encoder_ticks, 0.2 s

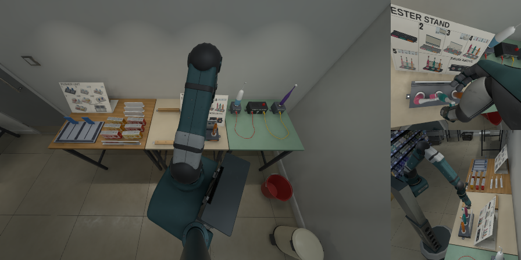R joints 78 39 105 26 26, 191 -479 337, 18 44 -88, -17 -87 -47, 44, tips 15 17 124, 24 76 126, 6 76 125. Torso joints 937. Base. Head -64 57. Camera -29 110 1055, 24 -48 -84, -90 -44 0
2934,2493,3248,2339,2345,44,15,17,124,24,76,126,6,76,125,937,0,0,2048,1322,2701

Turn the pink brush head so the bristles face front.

2923,2510,3264,2300,2350,43,15,18,124,24,75,126,6,75,125,937,0,0,2048,1322,2701
